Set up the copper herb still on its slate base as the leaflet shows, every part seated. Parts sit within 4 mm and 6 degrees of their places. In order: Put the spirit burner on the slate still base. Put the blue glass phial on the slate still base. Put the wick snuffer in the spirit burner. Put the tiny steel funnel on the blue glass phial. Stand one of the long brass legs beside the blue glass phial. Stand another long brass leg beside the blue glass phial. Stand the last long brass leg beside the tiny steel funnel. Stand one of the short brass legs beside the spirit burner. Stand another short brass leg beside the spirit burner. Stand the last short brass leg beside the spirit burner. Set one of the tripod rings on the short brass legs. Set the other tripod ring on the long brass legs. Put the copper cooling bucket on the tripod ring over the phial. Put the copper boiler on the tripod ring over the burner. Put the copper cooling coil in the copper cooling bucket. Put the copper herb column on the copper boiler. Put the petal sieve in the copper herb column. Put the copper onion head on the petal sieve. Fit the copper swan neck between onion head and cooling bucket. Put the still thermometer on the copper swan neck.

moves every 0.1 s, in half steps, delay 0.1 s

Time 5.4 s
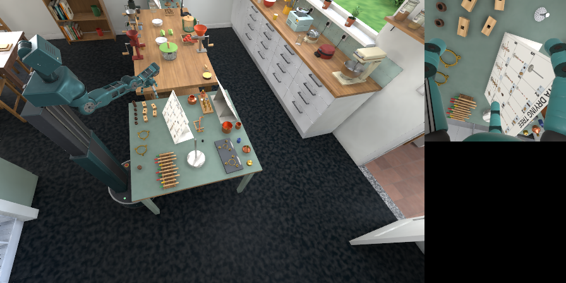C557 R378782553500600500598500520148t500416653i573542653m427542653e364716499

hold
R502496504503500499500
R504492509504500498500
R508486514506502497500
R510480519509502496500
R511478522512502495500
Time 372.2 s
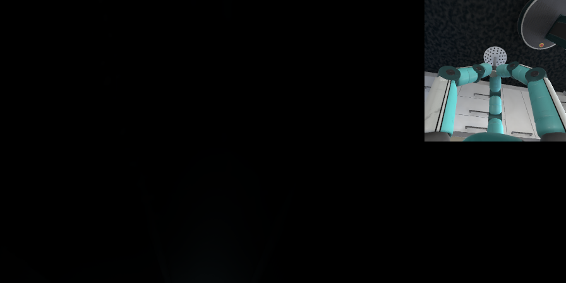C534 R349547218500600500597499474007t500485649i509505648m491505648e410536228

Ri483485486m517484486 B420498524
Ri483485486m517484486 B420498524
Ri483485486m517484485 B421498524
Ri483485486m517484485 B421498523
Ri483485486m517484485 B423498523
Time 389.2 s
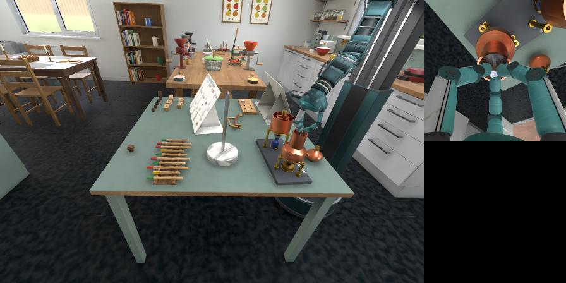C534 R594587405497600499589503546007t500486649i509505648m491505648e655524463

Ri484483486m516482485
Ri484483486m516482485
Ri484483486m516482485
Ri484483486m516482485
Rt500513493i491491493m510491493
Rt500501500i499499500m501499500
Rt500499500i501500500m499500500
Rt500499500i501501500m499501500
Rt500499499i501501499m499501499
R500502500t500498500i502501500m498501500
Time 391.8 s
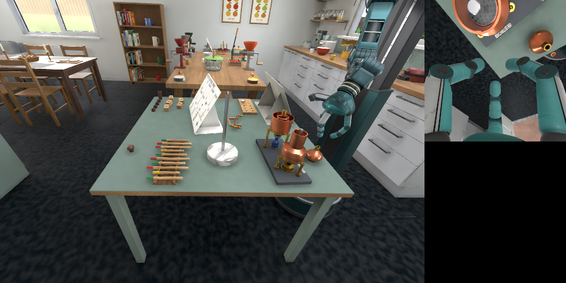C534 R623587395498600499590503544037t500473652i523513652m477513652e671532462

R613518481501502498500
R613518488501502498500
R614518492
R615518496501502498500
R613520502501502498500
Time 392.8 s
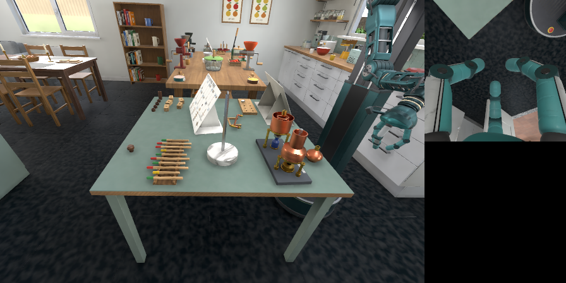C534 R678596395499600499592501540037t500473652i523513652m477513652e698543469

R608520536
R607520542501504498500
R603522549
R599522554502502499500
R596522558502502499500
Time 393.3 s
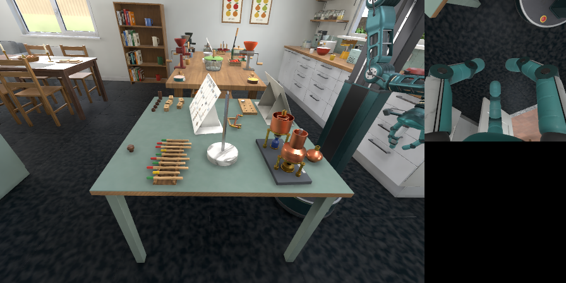C534 R708602407499600499593501538037t500473652i523513652m477513652e707546478

R589522560
R574518554501502498500
R553514542
R531508523
hold
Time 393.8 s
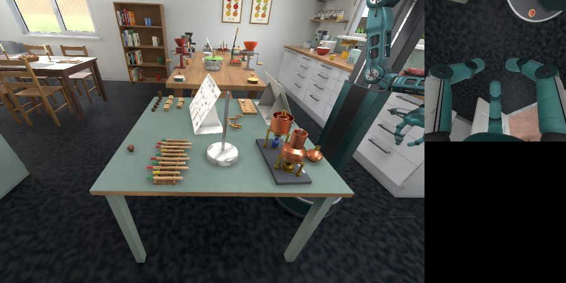C534 R724606419500600499593501536037t500473652i523513652m477513652e712549485

R501502502
hold
hold
B500500497
B501500486
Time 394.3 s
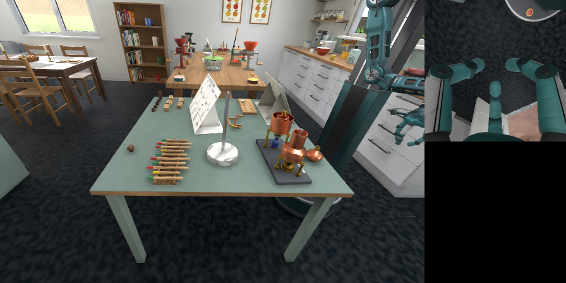C534 R724606419500600500593500536037t500473652i523513652m477513652e712549485

B503500469
B505500452
B506500439
R496500501500502500500 B506500431
B506500428
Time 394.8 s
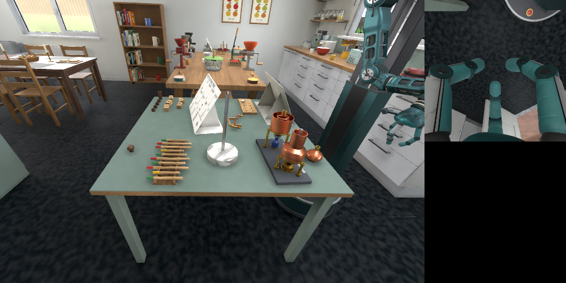C534 R708606418500600500597500523037t500473652i523513652m477513652e704549486

B506500429
B506500435
B505500447
B503500463
B502500480
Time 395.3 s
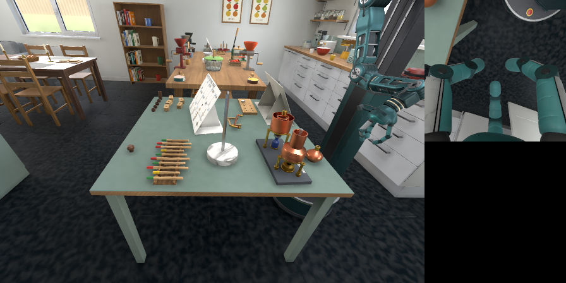C534 R682606423500600500600500498037t500473652i523513652m477513652e695549488

R502500499 B505500493
R504500499500498500500 B516500499
B531500498
R494500500 B545500495
B555500493
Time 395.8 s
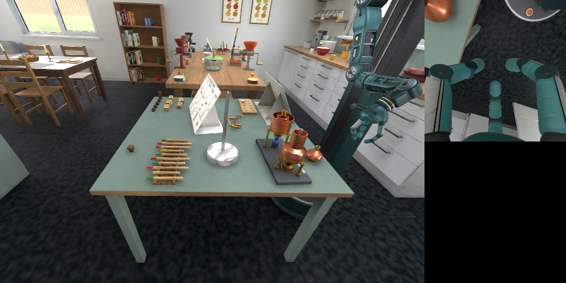C534 R674606424499600500600501498037t500473652i523513652m477513652e683549490

B561499493
B560499492
B554500494
B543500497
B529500497
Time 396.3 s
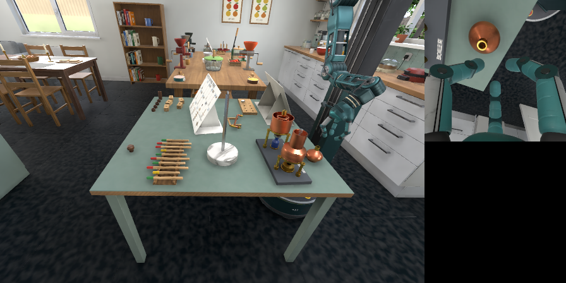C534 R641606428501600500600499495037t500473652i523513652m477513652e655548494

hold
hold
hold
hold
hold
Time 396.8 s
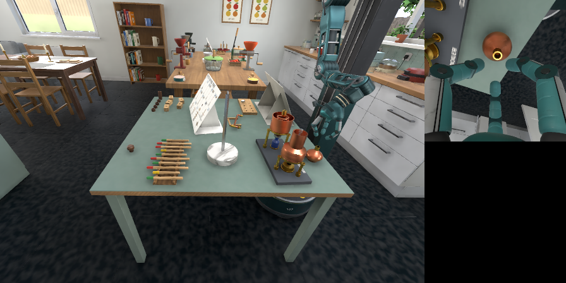C534 R637606429500600500600500495037t500473652i523513652m477513652e651549494

hold
R496510501
R500522500
R504536499
R504542499
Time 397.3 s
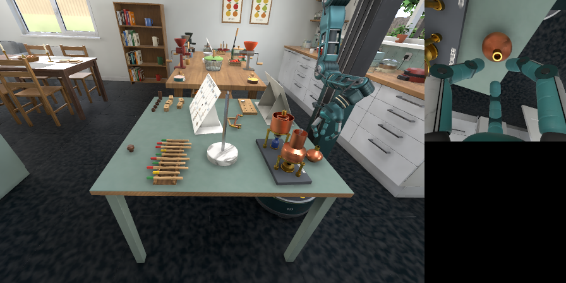C534 R636609429500600500600500495037t500473652i523513652m477513652e651548494

R500536500
R498526501
hold
R500504500
hold
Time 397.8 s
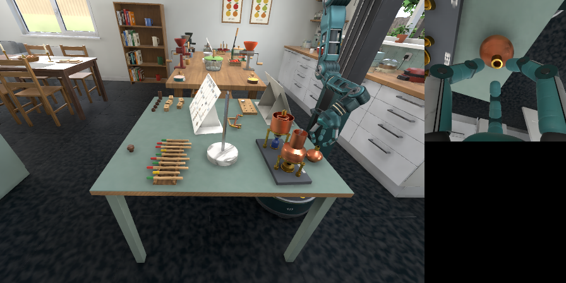C534 R636616429500600500600500495037t500473652i523513652m477513652e651548493

hold
R500500500
hold
R500506500
R502516501
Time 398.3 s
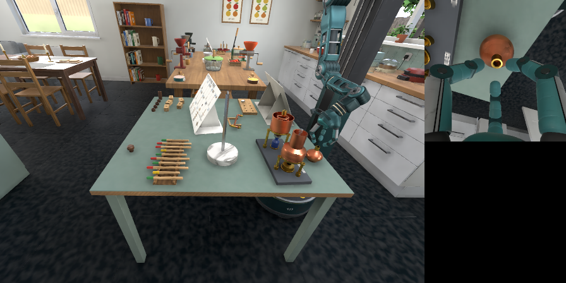C534 R636616429500600500600500495037t500473652i523513652m477513652e651548493

R504526499501498498500
R504536499
R502538499500500500500m501500500
R500532500t500507498i491495497m509495497
R499518502t500502500i499499500m501499500
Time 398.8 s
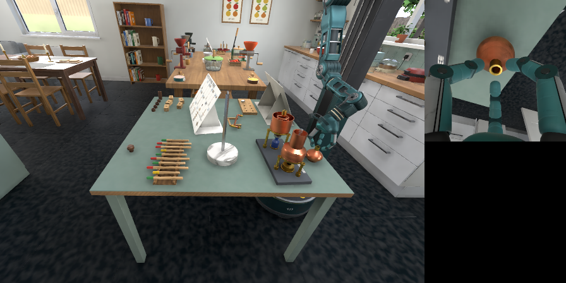C534 R637624429500600500600500495037t500473652i523513652m477513652e652547491

R499508502t500506498i493496497m507496497
Rt500514495i484491492m516491492
Rt500499501i502501501m498501501
Rt500499502i506504503
Rt500503499i495497499m505497499
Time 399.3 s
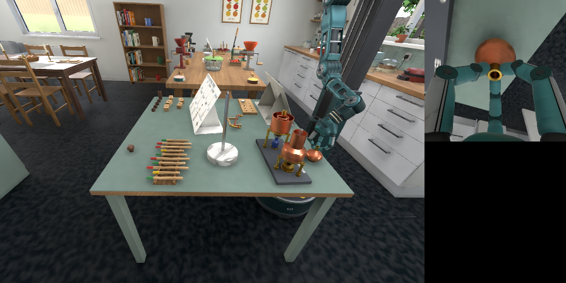C534 R637626429500600500600500495021t500480651i516509650m484509650e652547490

Rt500516493i480488489m520488489
Rt500523487i470482479m530483479
Rt500500501i499499500m501500500
R500498500t500509496i488493493m511493494
Rt500518490i477486484m522487485
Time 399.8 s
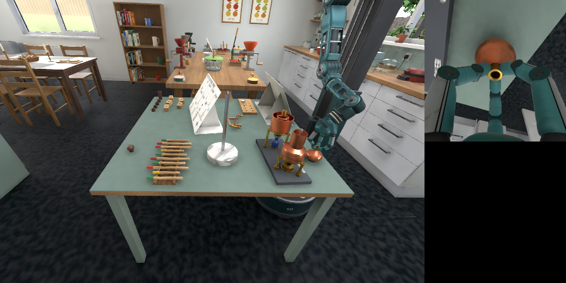C534 R637626429500600500600500495017t500483651i515509650m486508650e652547490

Rt500522487i473484480m526485481
Rt500521488i474485481
Rm524486482
hold
Rm524486483
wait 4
R501498498
hold
hold
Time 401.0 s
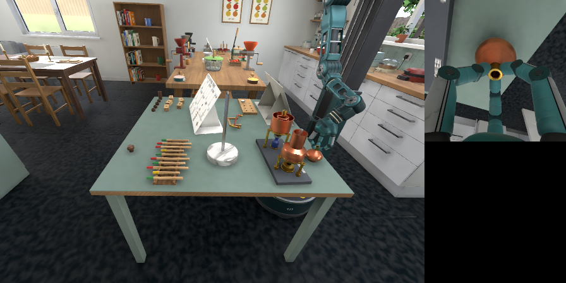C534 R637626428500600500600500495015t500484650i514508650m488507649e652547490

Ri475484481m523486483
Ri475484481
R498490499i475484481
R494478498i475484481
R486458492502502499500i475484481
R477436485505504497500i475483481
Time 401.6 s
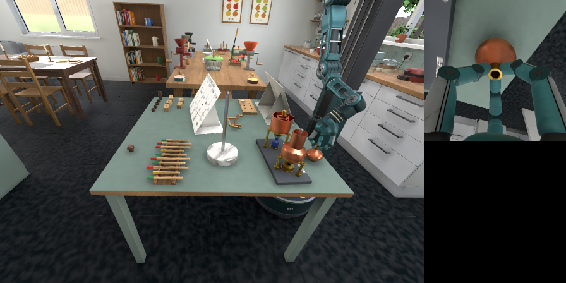C534 R636623428500600500600500495015t500484650i514508650m488507649e651547491

R467416476505504495500i475483481
R459408474505500495500i475483481
R456404473504496495500i475483481m523486483
R456402473500494494500i475483481m523486483
R459400476498494491500i475483481m523486483
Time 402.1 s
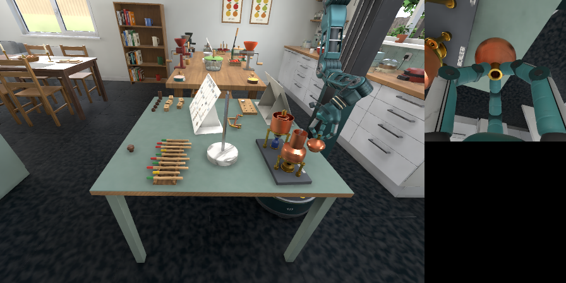C534 R626599421505600503600495496015t500484650i514508650m488507649e646544484

R460400479496492491500i475483481m523486483
R458400478496494493500i475483481m523486483
R456402478495496495500i475483481
R452408472497500497500i475483481
R443418468498502499500i475483481
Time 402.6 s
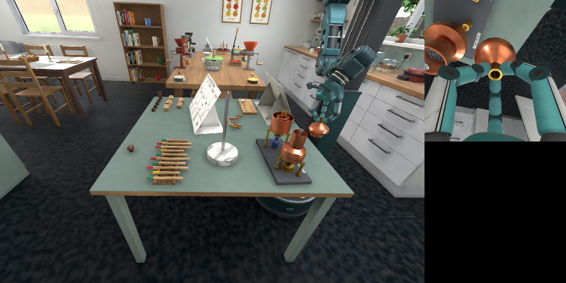C534 R616576416511599500599489500015t500484650i514508650m488507649e639538476

R431432462500504506500i475483481
R422448460501506513500i475483481
R426470461502506515500i475482481
R434486467500504515500i475482481
R456500480499502510500t500521487i476482481
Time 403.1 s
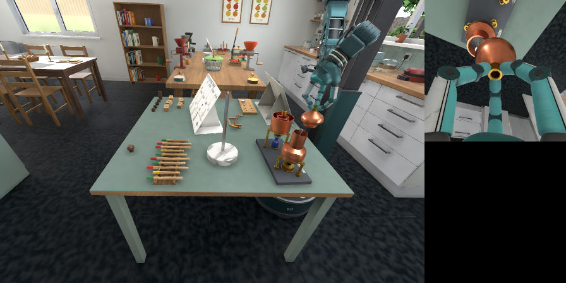C534 R598563407504600501600496496015t500484650i514508650m488507649e631526465

R476504489i476482481
R492504498i476482481
R498500499i476482482
Ri476482481
Ri476482481
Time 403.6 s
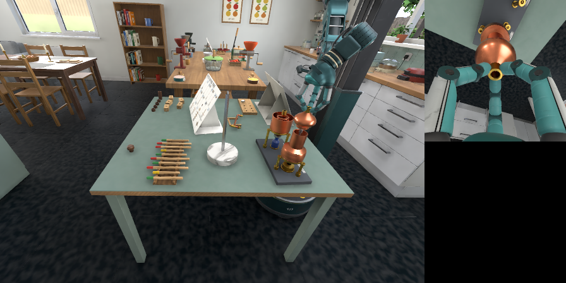C534 R593564404501600500600499495015t500484650i514508650m488507649e630524464

Ri476482481
R502502499501500502500i476482481
R504504499503500503500i476482481
R504506499503500503500t501521488i476482481m523486484
R502508499t501521488i476482481m523486484
R502510499501500502500t501521488i476481481
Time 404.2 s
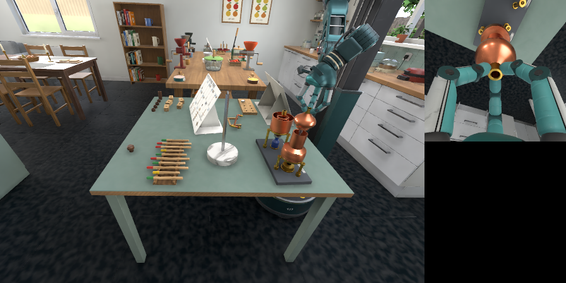C534 R594565404499600502600501495015t500484650i514508650m488507649e631524463

R502510501t501521488i476481481
R500510500t501521488i476481481
R500510500t501521488i476481481
R500508500t501521488i476481481
R501510502t501521488i476481481m523486484
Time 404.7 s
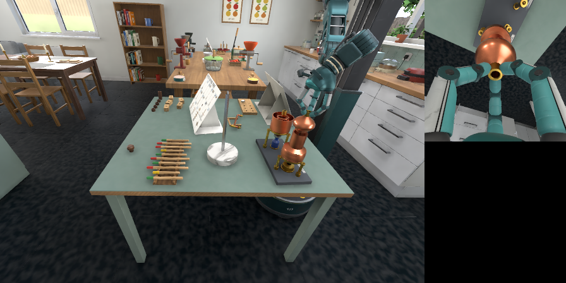C534 R594568404498600503600502495015t500484650i514508650m488507650e631525463

R499510502t501521488i476481481m523486484
R499510502t501521488i476481481m523486484
R500510500t501521488i476481481m523486484
R502510501t501521488i476481481m523486484
R502510501i476481481m522486484
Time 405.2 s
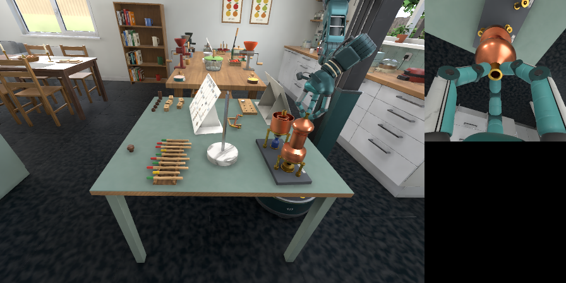C534 R594571404498600503600502495015t500484650i514508650m488507650e632525464

R500510500i476481481m522486484
R500508500i476481481m522486484
R499506502i476481481m522486484
Rt501521487i476481481m522486484
Rt501521487i476481481m522486484
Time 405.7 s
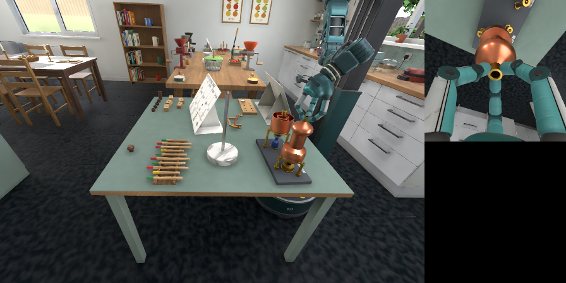C534 R594573404498600503600502495015t500484650i514508650m488507650e632526464

Rt501521487i476481481m522486484
Rt501521487i476481480m522486484
R500502500t501516491i481486487m517489489
Rt500506497i493494496m506496497
Rt500499500i501500500m499500500
Rt500499500
Rt500499500i501501500m499501500
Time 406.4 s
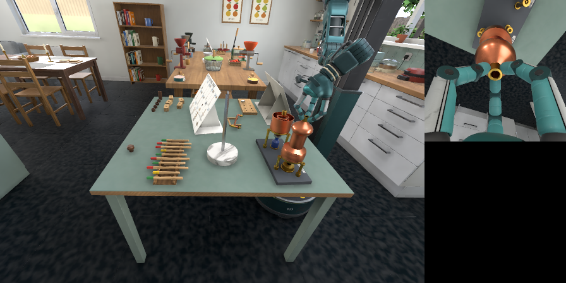C534 R594573404498600502600502495018t500482650i516509650m486508650e632526464

Rt500498500i501501500m498501500
Rt500498500i502501500m498501500
Rt500498500
Rt500499500m498501500
Rt500497501i503501501m496502501
Rt500496502i503502502m495503502
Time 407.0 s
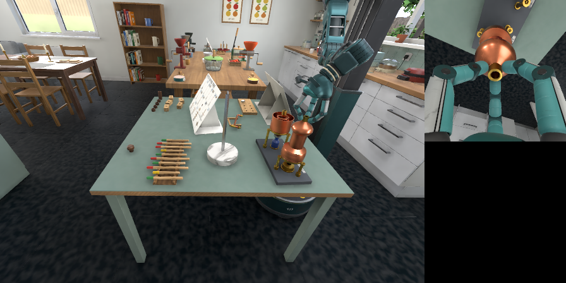C534 R594573404498600503600502495025t500479651i518511650m483510650e632526464

Ri504502502m495503502
R500498500t500497501
R500490500
R499478502t500498500i502501500m498501500
R497458510
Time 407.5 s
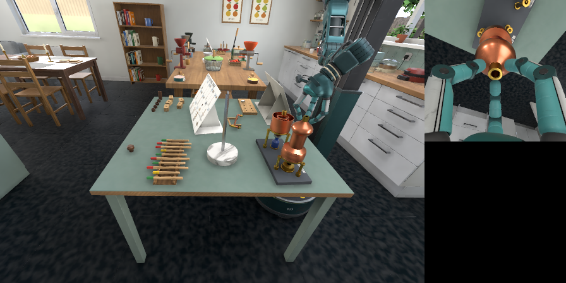C534 R594571404498600502600502495034t500474652i522513652m478513652e632525464

R492444523500502500500
R483440547
R473450569501504498500
R465468588501504498500
R460482599
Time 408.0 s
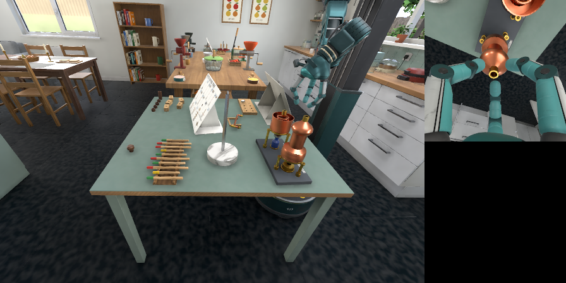C534 R589559417498600502600502493037t500473652i523513652m477513652e629530470

R460494607502504501500
R461498605502504501500
R461502605500504500500
R459502605501504498500
R459502605
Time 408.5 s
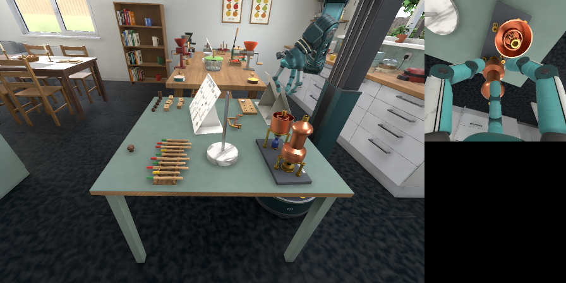C534 R579558444499600501599501490037t500473652i523513652m477513652e625541486

R459500605502504501500
R459500605
R461502605500504500500
R461504603500504500500
R461508603
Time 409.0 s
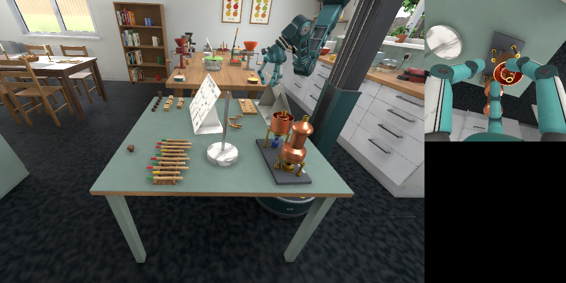C534 R569558471499600501599501487037t500473652i523513652m477513652e622546500

R459512603502504501500
R459520603
R462530600500504500500
R463542596500504500500
R467554589
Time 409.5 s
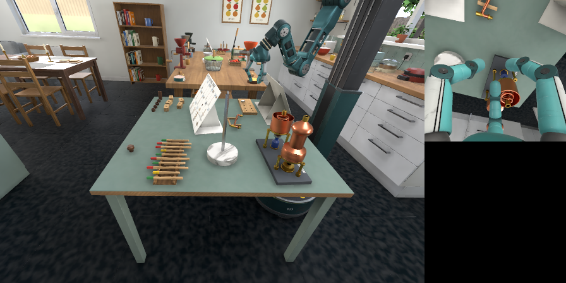C534 R558566499500600501599501484037t500473652i523513652m477513652e623549514

R469564583502504501500
R471574575499504502500
R473582567499504502500
R478592556
R483598547501504502500
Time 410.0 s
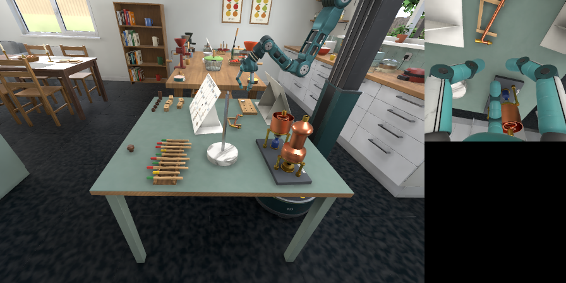C534 R551587516500600501598500481037t500473652i523513652m477513652e629552522

R486604538
R488606530499504502500
R492608523500504500500
R493608517
R493606511499504502500
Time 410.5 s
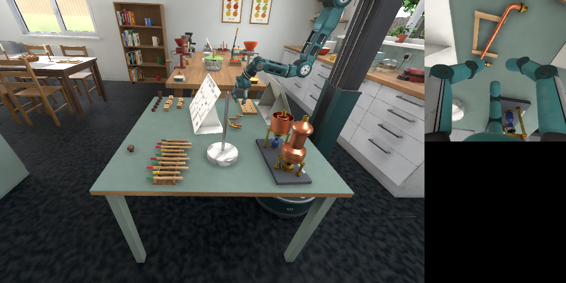C534 R549614523500600500597500478037t500473652i523513652m477513652e632553524

R496598507
R497574503
R498548501
R498522499501502502500
hold
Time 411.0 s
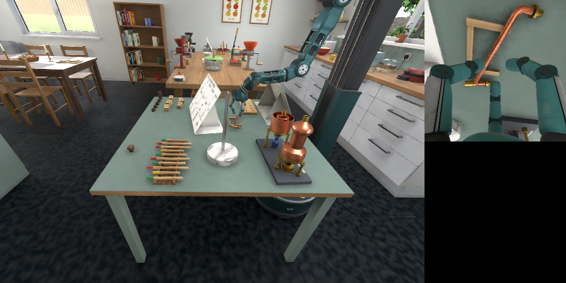C534 R548628524500600500597501476037t500473652i523513652m477513652e629552524

hold
R500500500
R500504500
R496516501499498498500
R493530502499498496500
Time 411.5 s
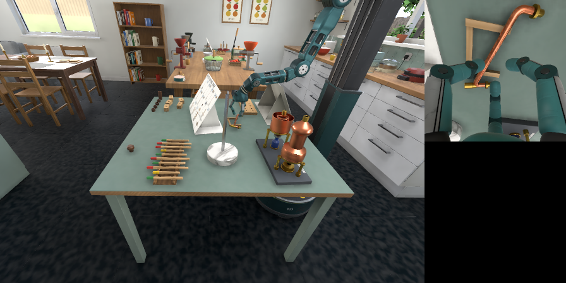C534 R548629524500600500597500476037t500473652i523513652m477513652e628552524

R493542502499498496500
R496548501t500502500i498499500m501499500
R498544501501500498500t500503499i496498499m504498499
R500534500t500511496i485492494m514492494
R500518500t500501500i498499500m501499500
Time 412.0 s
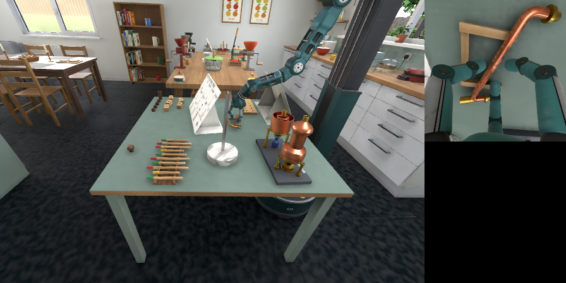C534 R547640524503600500597497477021t500480650i515509650m484509649e620549524

Rt500508497i490494495m510494496
R500500500t500495502i507504503m494504503
Rt500498502i502501503m497502503
Rt500495502i499499503m500500503
Rt500499501i500500501m500500501
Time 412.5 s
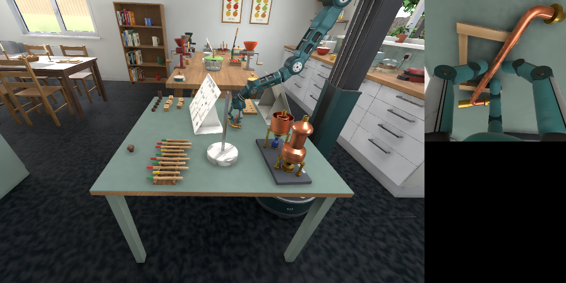C534 R547641524502600500597498477026t500477652i517510652m482511652e620549524

Rt500511496i488493494m513493494
Rt500502500i498499500m502499500
Rt500505501i498499501m502499501
Rt500497501i500500502m495503502
Rt500506497i493496496m507496496
Rt500516491i481489486m520489487
